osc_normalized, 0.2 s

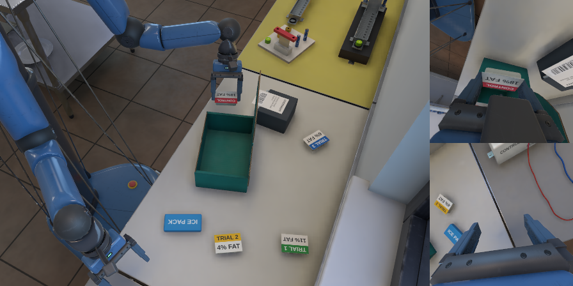R 365 -475 970, 41 -15 -90, -54 -84 -11, 94. L 538 158 960, 3 -44 -90, 100 9 -1, 77. Base. Camera 613 -728 1900, -8 59 -81, 99 13 0

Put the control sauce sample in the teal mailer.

[0.000, 0.000, 0.000, 0.000, 0.000, 0.000, -1.00, 0.015, -0.212, 0.122, -0.009, -0.007, -0.035, -0.53, 0.000, 0.000, 0.000]
